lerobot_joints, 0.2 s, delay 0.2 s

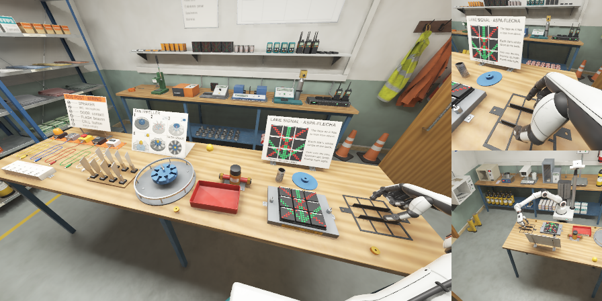R joints 57 43 69 22 93 -91, 555 -401 69, 0 54 -84, 100 2 1, 51, tips 21 17 176, 21 116 178, 9 61 106, -14 57 93, -30 56 84. Torso joints 453. Base. Camera 26 173 656, 79 18 -59, 23 -97 0
{"j1.pos": 57.1, "j2.pos": 43.2, "j3.pos": 68.8, "j4.pos": 21.7, "j5.pos": 93.3, "j6.pos": -90.7, "grip.pos": 37, "thumb_x.pos": 21.0, "thumb_y.pos": 16.9, "thumb_z.pos": 176.4, "index_x.pos": 21.2, "index_y.pos": 116.0, "index_z.pos": 177.8, "middle_x.pos": 9.0, "middle_y.pos": 61.4, "middle_z.pos": 105.6, "ring_x.pos": -13.6, "ring_y.pos": 56.6, "ring_z.pos": 93.5, "little_x.pos": -30.0, "little_y.pos": 56.0, "little_z.pos": 84.4, "t1.pos": 453.4, "forward.pos": 0.0, "left.pos": 0.0, "turn_left.pos": 0.0}

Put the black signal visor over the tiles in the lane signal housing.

{"j1.pos": 57.4, "j2.pos": 44.6, "j3.pos": 68.3, "j4.pos": 22.1, "j5.pos": 92.4, "j6.pos": -91.2, "grip.pos": 37, "thumb_x.pos": 21.1, "thumb_y.pos": 16.6, "thumb_z.pos": 176.4, "index_x.pos": 21.3, "index_y.pos": 116.2, "index_z.pos": 177.8, "middle_x.pos": 9.0, "middle_y.pos": 61.5, "middle_z.pos": 104.9, "ring_x.pos": -13.7, "ring_y.pos": 57.3, "ring_z.pos": 92.6, "little_x.pos": -30.5, "little_y.pos": 56.1, "little_z.pos": 83.7, "t1.pos": 453.5, "forward.pos": 0.0, "left.pos": 0.1, "turn_left.pos": 0.0}
